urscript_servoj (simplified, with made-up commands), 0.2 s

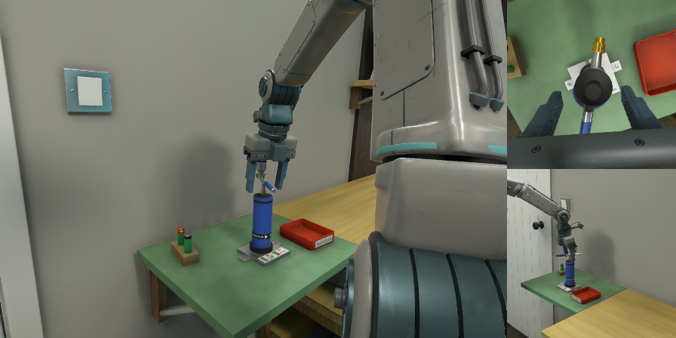R joints -131 -17 -147 110 -9 45 173, 516 -161 993, 19 -1 -98, -8 -100 -1, 68. Torso joints 473. Base. Camera -28 217 1174, 82 -52 -21, -53 -85 3
servoj([-2.2813, -0.3013, -2.5591, 1.9196, -0.1582, 0.7856, 3.0119])
rq_move(97)
set_torso([0.473])
set_base([0.000, 0.000, 0.0000])

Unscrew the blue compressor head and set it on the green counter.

servoj([-2.2518, -0.3338, -2.5236, 1.9390, -0.1917, 0.7496, 2.9935])
set_base([0.000, 0.000, 0.0001])
